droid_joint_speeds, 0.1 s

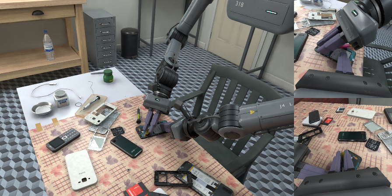R joints 16 20 -49 94 -8 -40 -147, 534 9 29, 65 43 -63, 55 -83 0, 12. L joints 59 39 -103 88 -13 12 -130, 471 21 20, 13 -81 -57, -99 -16 0, 0. Torso joints 409. Base. Camera 892 508 579, -47 -68 -56, -84 53 5

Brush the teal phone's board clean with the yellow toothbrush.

[-0.13, 0.23, 0.14, 0.19, -0.13, 0.07, 0.08, 1.00, 0.00, 0.01, 0.00, 0.00, 0.00, 0.00, 0.00, 1.00, -0.001, 0.000, 0.000, 0.00]
